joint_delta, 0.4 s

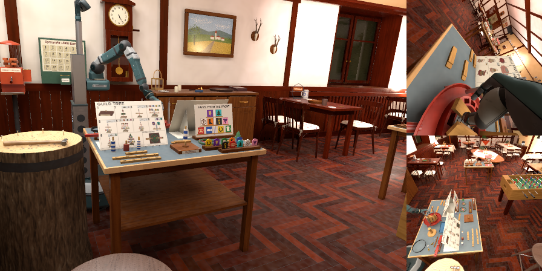R joints 50 52 104 -20 -30, 445 -470 884, -11 -33 -94, 89 -45 6, 19, tips 15 23 124, 15 71 126, 7 44 74. Torso joints 724. Base. Camera -295 -2693 1311, 45 86 -25, 89 -45 5

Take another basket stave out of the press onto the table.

R496499502498499501t500499500i500500500m500500499 B500500500
